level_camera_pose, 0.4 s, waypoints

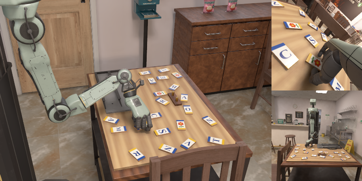R 39 928 1174, 1 100 -1, 55 -2 -84, 31, tips 21 22 131, 22 91 132, 8 53 89, -13 48 80. Base. Camera 944, 1 52 85, 100 -1 0
R510732543501600499555498416031t500500500i500500500m500500500r500500500 B500500500

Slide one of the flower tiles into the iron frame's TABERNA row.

R510734543501600498555498416031t501500499i499500500m500500499r500500499
